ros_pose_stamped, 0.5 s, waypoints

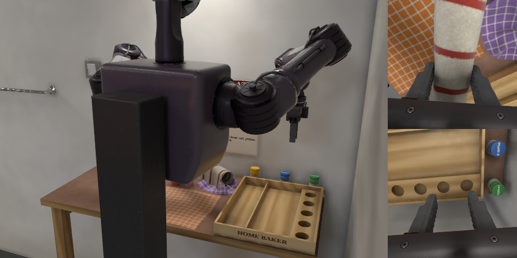R 584 -169 262, 0 -1 -100, 98 18 0, 40. L 432 133 159, 0 0 -100, 91 -42 0, 46. Base. Camera -709 -536 672, 82 50 -28, 52 -85 0
right_pose: {position: {x: 0.5844, y: -0.1693, z: 0.2620}, orientation: {x: 0.642, y: 0.767, z: -0.001, w: 0.004}}
right_gripper: {position: 0.0402}
left_pose: {position: {x: 0.4323, y: 0.1326, z: 0.1595}, orientation: {x: -0.844, y: -0.537, z: 0.000, w: 0.000}}
left_gripper: {position: 0.0457}
base: {forward: 0.0000, left: 0.0000, turn_left: 0.000}

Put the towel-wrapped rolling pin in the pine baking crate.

right_pose: {position: {x: 0.5843, y: -0.1701, z: 0.2620}, orientation: {x: 0.642, y: 0.767, z: 0.000, w: 0.003}}
left_pose: {position: {x: 0.4347, y: 0.0767, z: 0.1570}, orientation: {x: -0.907, y: -0.421, z: 0.002, w: -0.002}}
left_gripper: {position: 0.0383}
